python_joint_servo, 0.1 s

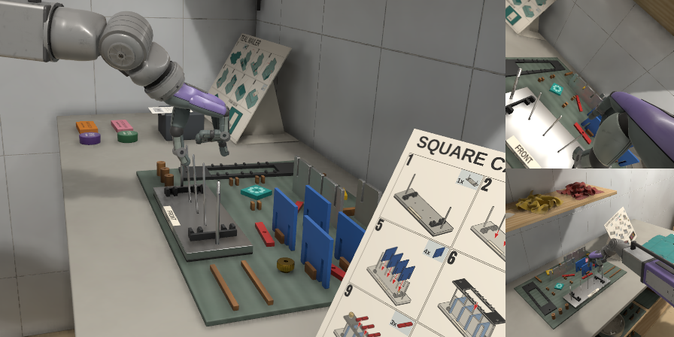R joints 26 85 123 26 -48 -39, 725 -240 954, 11 0 -99, 99 5 11, 33, tips 15 12 122, 15 83 123, 6 36 87, -9 31 78, -19 32 70. Torso joints 690. Base. Camera 388 -1070 1229, 43 84 -32, 90 -44 4
arm.servo_j([0.447, 1.490, 0.123, 0.449, -0.844, -0.688])
arm.gripper.move(0.033)
arm.move_thumb(0.015, 0.012, 0.122)
arm.move_index(0.015, 0.083, 0.123)
arm.move_middle(0.006, 0.036, 0.087)
arm.move_ring(-0.009, 0.031, 0.078)
arm.move_little(-0.019, 0.032, 0.070)
torso.move(0.690)
base.move(0.000, 0.000, 0.000)

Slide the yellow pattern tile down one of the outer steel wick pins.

arm.gripper.move(0.046)
arm.move_thumb(0.015, 0.001, 0.122)
arm.move_index(0.015, 0.094, 0.121)
arm.move_little(-0.018, 0.033, 0.071)
